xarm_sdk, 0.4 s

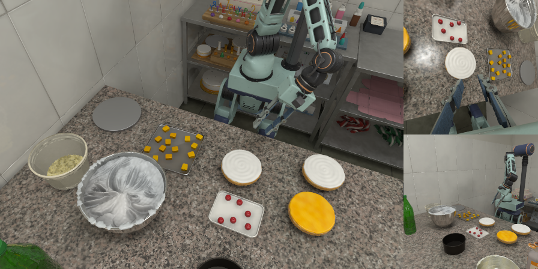R 406 115 1080, 25 -41 -88, 21 -86 46, 40. Base. Camera 1096 137 1784, -61 -22 -76, -37 93 3
arm.set_servo_cartesian([405.8, 114.7, 1079.9, 152.0, -7.7, 17.6])
arm.set_gripper_position(249)
base.move(0.0, 0.0, 0.0)

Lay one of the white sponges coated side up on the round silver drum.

arm.set_servo_cartesian([395.5, 131.5, 1040.5, 135.7, -7.9, 28.4])
base.move(0.0, 0.1, 0.0)
